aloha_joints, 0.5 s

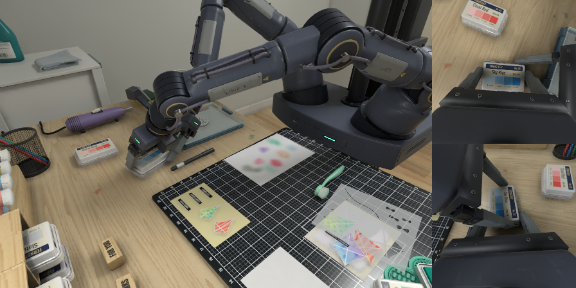R joints 10 48 17 100 32 -20 116, 644 -126 16, 75 21 -63, 27 -96 0, 70. L joints -20 76 -1 36 10 56 120, 681 -120 29, 16 -52 -84, -95 -30 0, 95. Torso joints 389. Camera 851 445 417, -47 -70 -54, -82 57 -3
[-0.341, 1.325, -0.012, 0.628, 0.183, 0.969, 2.100, 0.87, 0.171, 0.840, 0.295, 1.753, 0.555, -0.348, 2.029, 0.63, 0.389]

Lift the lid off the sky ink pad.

[-0.363, 1.286, -0.022, 0.594, 0.180, 1.038, 2.132, 0.77, 0.169, 0.843, 0.292, 1.753, 0.555, -0.351, 2.027, 0.55, 0.389]
